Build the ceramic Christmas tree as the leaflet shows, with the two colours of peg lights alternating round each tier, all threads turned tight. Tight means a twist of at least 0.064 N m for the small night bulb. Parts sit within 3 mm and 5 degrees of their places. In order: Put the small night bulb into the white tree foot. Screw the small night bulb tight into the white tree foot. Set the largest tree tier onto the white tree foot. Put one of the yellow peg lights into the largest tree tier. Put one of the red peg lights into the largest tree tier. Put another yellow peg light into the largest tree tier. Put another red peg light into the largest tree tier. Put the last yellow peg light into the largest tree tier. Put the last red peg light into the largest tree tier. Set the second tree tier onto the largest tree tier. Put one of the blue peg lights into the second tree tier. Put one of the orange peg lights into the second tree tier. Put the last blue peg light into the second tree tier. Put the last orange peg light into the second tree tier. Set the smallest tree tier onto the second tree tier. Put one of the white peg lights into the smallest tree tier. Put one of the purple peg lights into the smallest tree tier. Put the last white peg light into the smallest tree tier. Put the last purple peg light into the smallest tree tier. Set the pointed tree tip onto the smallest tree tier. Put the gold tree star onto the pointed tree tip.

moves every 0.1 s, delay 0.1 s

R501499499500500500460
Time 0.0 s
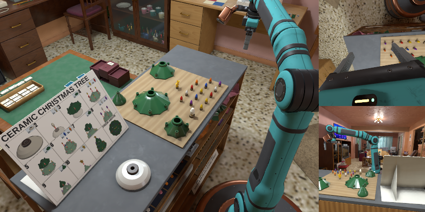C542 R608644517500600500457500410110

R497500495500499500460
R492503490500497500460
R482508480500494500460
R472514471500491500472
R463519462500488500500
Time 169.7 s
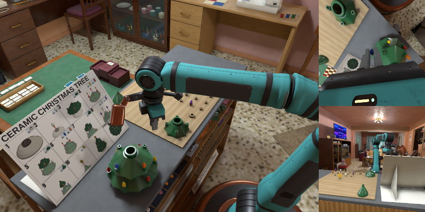C542 R493663398500600501531501405011

R484514474499498500497
R492518486499498501497
R497515494499499501497
R500508499499500501497
R501503500500500500497
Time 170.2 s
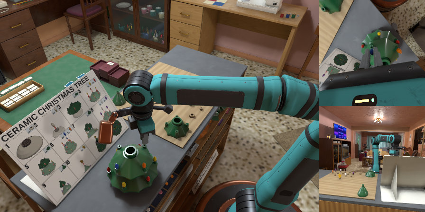C542 R485668388500600500534500406011

R501500500500500500497
R501500500500500500497
R501499500500500500497
R501499500500500500497
R501499499500500500497
R501499500500500500497
R501499500500500500497
R501499500500500500497
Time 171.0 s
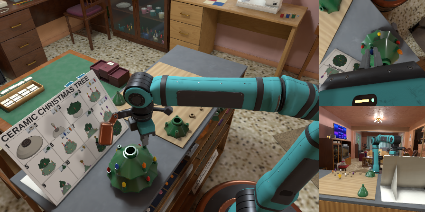C542 R486669388500600500534500406011

R501499500500500500497
R501499500500500500497
R501499500500500500497
R501499500500500500497
R501501500500500501497
R501504500500500501497
R502506500500500500497
R502508500500500500497
R501508500500500500497
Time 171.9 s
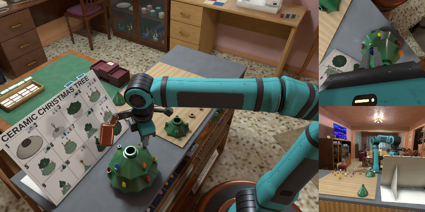C542 R486671388500600500534500406011

R501507499500500500497
R501505499500500500497
R501502500500500500497
R501500500500500500497
R501500500500500500497
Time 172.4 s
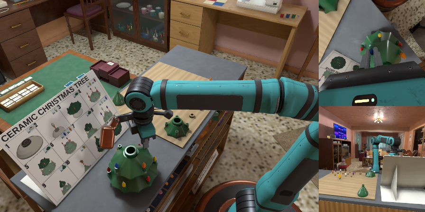C542 R486673388500600500534500406011

R501500500500500500497
R501500500500500500497
R501499500500500500511
hold
hold
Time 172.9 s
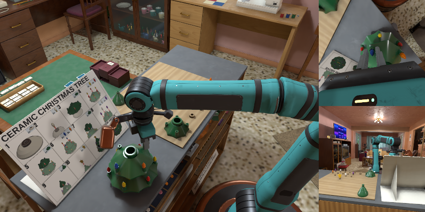C542 R486673388500600500534500406022

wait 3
R500492499
R501484500
R503474503500501501500
R507469509
R514476521500502500500
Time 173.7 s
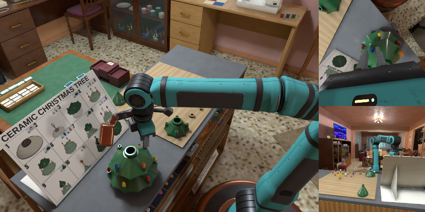C542 R486669388500600500534500406022

R522489534500503500500
R530500546500504500500
R534506552501505500500
R536508555501505500500
R536510556501505500500
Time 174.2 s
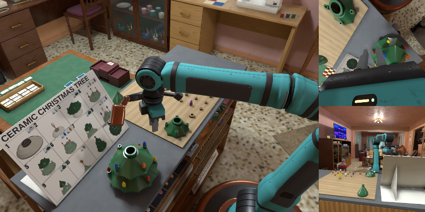C542 R497665405500600499528500404022

R537509556501504500500
R537509556501504499500
R537509556501505499500
R536510556501505499500
R537510556501505500500
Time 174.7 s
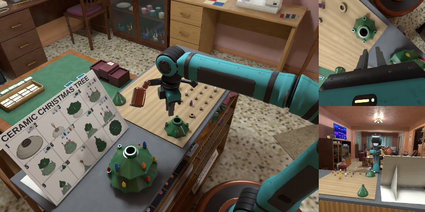C542 R513669429499600499522499402022

R537510556501505500500
R537509556501505499500
R537509556501505499500
R536509556501505499500
R536510556501505499500
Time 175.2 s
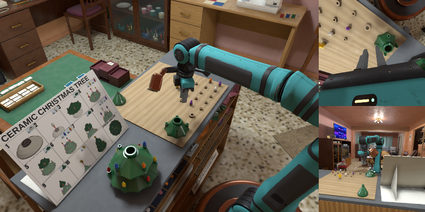C542 R529674453499600499514499401022

R536509556501505499500
R537510556501504499500
R537509556501504499500
R537510556501505499500
R536509556501505499500
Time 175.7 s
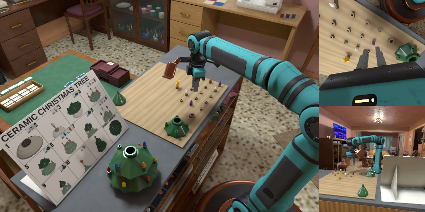C542 R543678475499600499508499400022

R536510556501505499500
R536510556501505499500
R536509555501505499500
R535509554501505500500
R533510550501504500500
